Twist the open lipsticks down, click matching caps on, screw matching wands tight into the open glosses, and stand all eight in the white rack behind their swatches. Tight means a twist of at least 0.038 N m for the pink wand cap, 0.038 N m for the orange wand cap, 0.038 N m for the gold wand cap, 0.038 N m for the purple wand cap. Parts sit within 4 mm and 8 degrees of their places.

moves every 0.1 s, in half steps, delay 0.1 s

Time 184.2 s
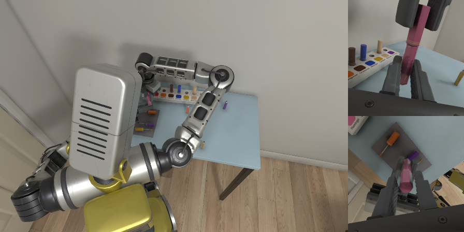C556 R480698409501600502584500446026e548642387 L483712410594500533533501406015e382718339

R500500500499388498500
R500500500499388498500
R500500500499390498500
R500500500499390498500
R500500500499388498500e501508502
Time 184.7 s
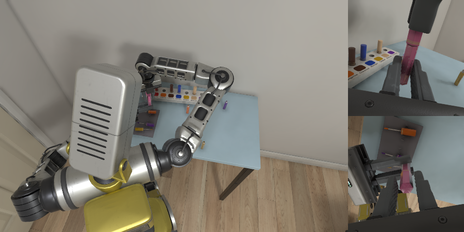C556 R480698409501600502590499544026e549645388 L483712410594500533533500406015e382718339

R500500500499388498500
R500500500499388498500
R500500500499388498500e501506502
R500500500497388499500
R500500500497388499500
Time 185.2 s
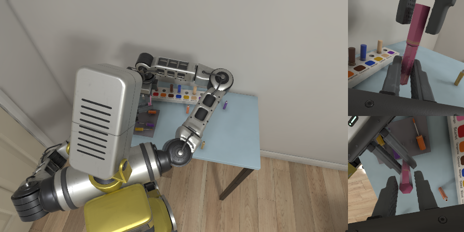C556 R480698409500600502509498600026e549647389 L483712410594500533533501406015e382718339

R500500500499388498500
R500500500499388498500e501506502
R500500500499388498500
R500500500499396498500
R500500500500426500500
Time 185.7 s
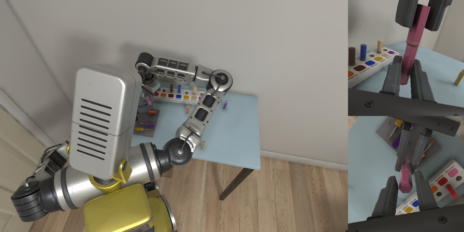C556 R480698409501600501419500559026e549649390 L483712410594500533533501406015e382718339

R500500500500460500485
R500500500500484500500
hold
R500500500
R500500500500508500500
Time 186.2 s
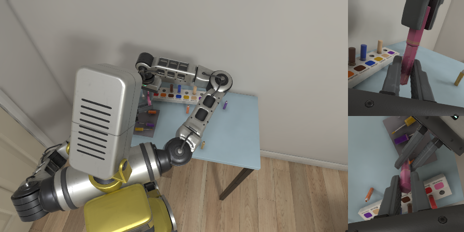C556 R480698409500600502406500535015e549651390 L483712410594500533533500406015e382719339

R500500500500542500500e499490498
R500500500500580500500
R500500500501600502500
R500500500501604502500
R500500500501604502500e501488496
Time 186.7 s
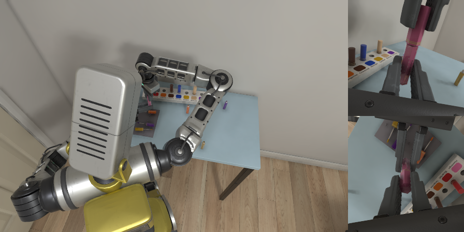C556 R480698409500600501441499581015e549649390 L483712410594500533533500406015e382718339

R498500501501602502500
R498500501501602502500
R500500500501604502500
R500500500503604501500e501488496
R500500500503604501500
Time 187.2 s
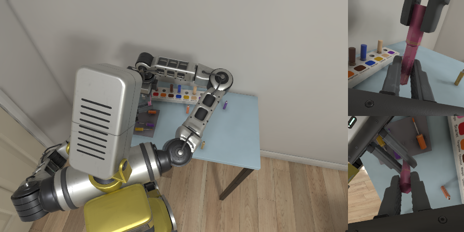C556 R480698409501600501532499595015e549647389 L483712410594500533533501406015e382718339

R498500501503602501500
R500500500503602501500
R500500500503604501500e501488496
R500500500503604501500
R500500500503604501500
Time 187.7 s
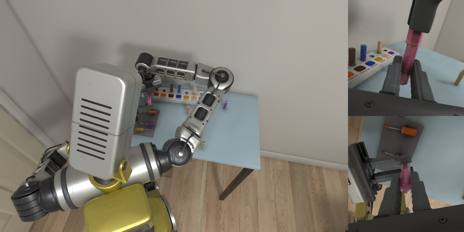C556 R480698409501600501596499529015e549645388 L483712410594499533533501406015e382719339

R500502500501604502500
R500502500501604502500e498484494
R501500502503596501500
R498500501502560499500
R500500500500524500500
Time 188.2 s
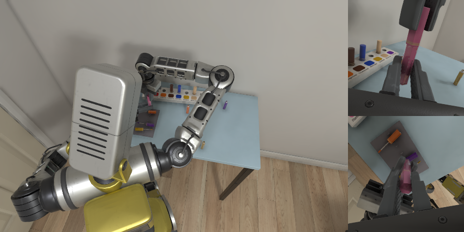C556 R480698409501600502583500444016e548642387 L483712410595500532532500405015e382719339

hold
R500500500
L500500500500498500525
hold
hold
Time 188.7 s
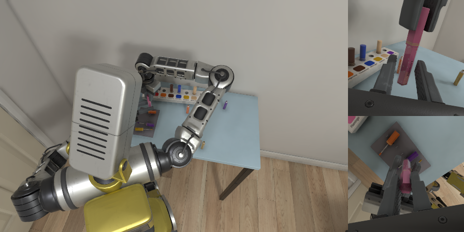C556 R480698409501600502580500440016e548641387 L483712410595500533533500405040e382718339

hold
R500496500500500500490
R500480500
R501458502500502500500
R500432513500510500500
R496422531500518500500
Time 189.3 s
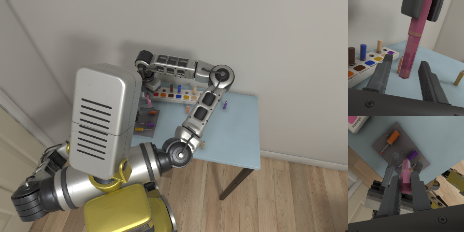C556 R480694409501600501580500439016e548640387 L483712410594500533533500406040e382718339

R491460566500524500500
R489512599500526500500
R488548616500526500500
R488560616500526500500e442518534
R488564614502526499500
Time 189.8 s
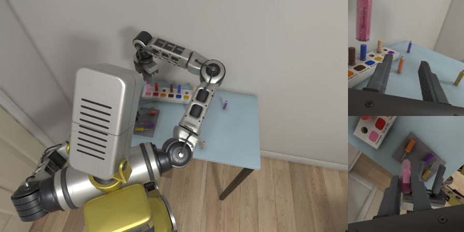C556 R478689429501600500565500424016e539639391 L483712410594500533533500406040e382718339

R487566612502524499500
R489574605502524499500
R491582592502524499500
R496586563502524499500
R497582535503520501500
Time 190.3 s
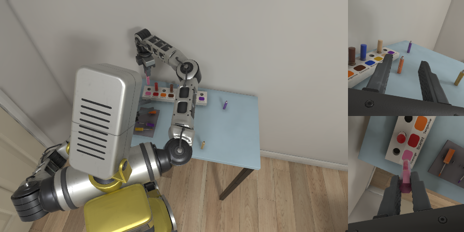C556 R475707456501600499546499411016e519649401 L483712410594500533533500406040e382718339

R501562515503512501500
R501540504
R500520500
R500510500
hold
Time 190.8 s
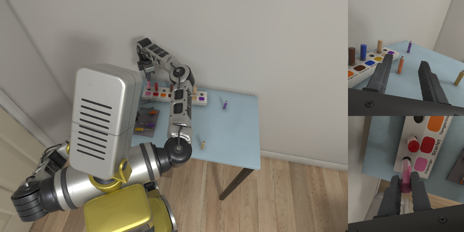C556 R474721461501600501537500407016e515656403 L483712410594500533533500406040e382718339

hold
hold
R499502498
R499504498
R499506498
R499508498
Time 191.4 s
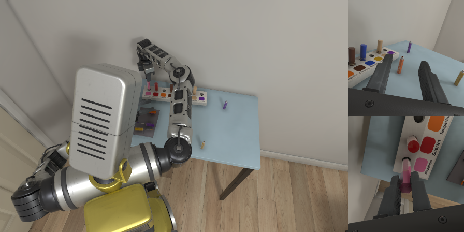C556 R474722461501600501538500407016e516657403 L483712410594500533533500406040e382718339

R500512500
R500512500
R500512500
R500510500
R500512500
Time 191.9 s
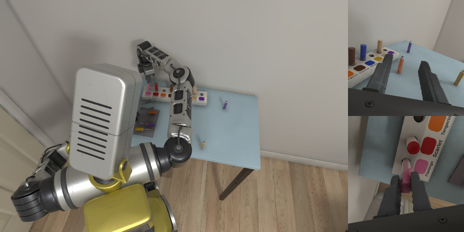C556 R474725461501600500538500407016e516658403 L483712410594500533533500406040e382718339

R500512500
R500512500
R500508500
R500504500
hold
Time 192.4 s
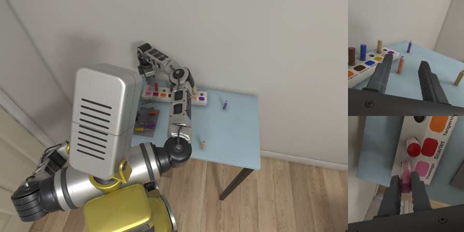C556 R474728461501600500538500407016e515660403 L483712410594500533533500406040e382718339

hold
R500500500500500500514
hold
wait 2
R500494500
R500476500
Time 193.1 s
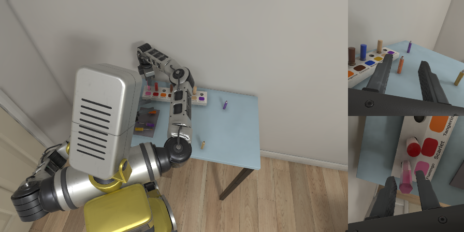C556 R474728461501600500538500407030e515660403 L483712410594500533533500406040e382718339

R504450499
R511424494500498500500
R530422482500496500500
R564456457500494500500
R591496440498494501500
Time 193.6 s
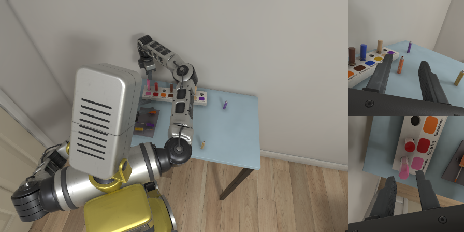C556 R477714459501600501539500408030e520652401 L483712410594500533533500406040e382718339

R602522434498494501500e622494455
R602534434
R602538432498496501500
R602538434498494501500
R598536435500494500500
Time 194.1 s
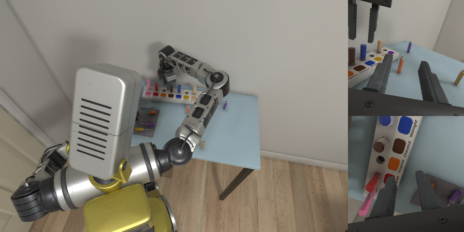C556 R503718442500600501543500410030e551652389 L483712410594500533533500406040e382718339

R591534440499494498500
R579528448497496499500
R562522460497496499500
R543516471
R528510482
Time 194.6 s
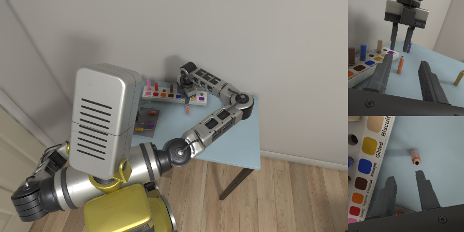C556 R524726428500600500547500412030e570661372 L483712410594500533533500406040e382718339

hold
hold
R500500500
hold
R500508500500504500500
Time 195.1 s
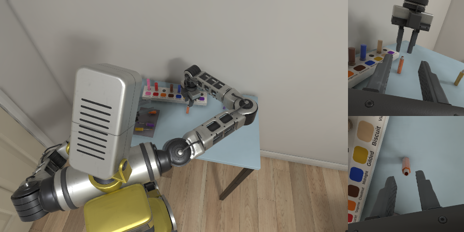C556 R529727425501600500548500412030e573663369 L483712410594500533533500406040e382718339

R498524501501514502500
R500538500501518502500
R500544500500512500500
R500540500500504500500
R500530500
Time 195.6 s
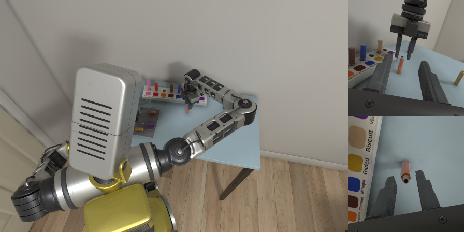C556 R529734425500600500539500408030e572664369 L483712410594500533533500406040e382718339

R500520500
R500510500
R500504500500500500470
hold
hold
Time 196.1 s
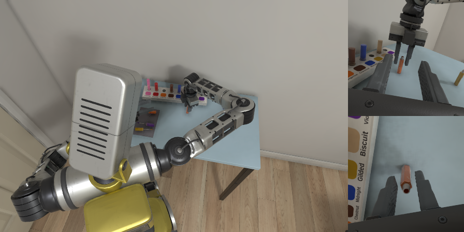C556 R529739425500600500539500408015e572664370 L483712410594500533533500406040e382718339

hold
R497492499
R491472497
R475448494500502500500
R448426484
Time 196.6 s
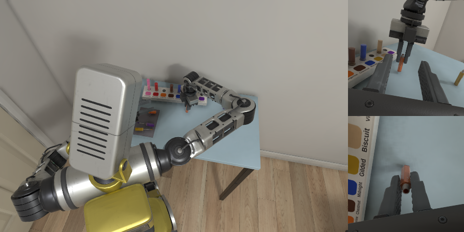C556 R528735424500600500539500408015e572664370 L483712410594500533533500406040e382718339

R422416476500504500500
R402416472500504500500
R392424467498504501500
R385432465498504501500e444450553
R387446464500504500500e435444551
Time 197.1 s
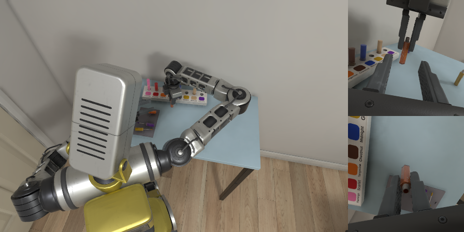C556 R504714417500600500536500407015e566657377 L483712410594500533533500406040e382718339

R394466466500504500500e434456548
R412484471e439470539
R438496479498502501500
R462500488
R484502495
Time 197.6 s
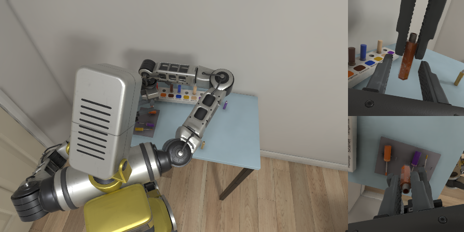C556 R481708410501600500533499406015e550647388 L483712410594500533533500406040e382718339

hold
hold
R500500500 L500500500500500500460
hold
hold
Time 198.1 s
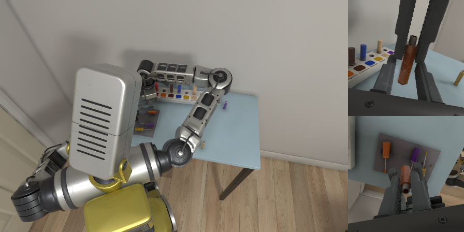C556 R480708409500600500533499406015e549647389 L483712410594500533533500406016e382718339

hold
R500500500500500500515
hold
hold
hold
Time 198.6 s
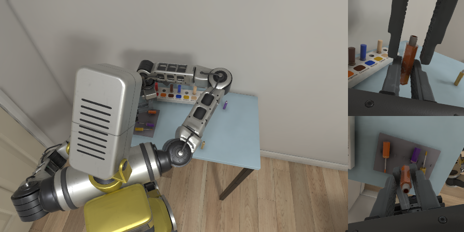C556 R480708409500600500533500406030e549647389 L483712410594500533533500406015e382718339

R500498500
R500484500 L488500496
R501468502 L471500489
R503490514500514500500 L453500480
R506530530500530500500 L443500475
R507574540500536500500 L451500479
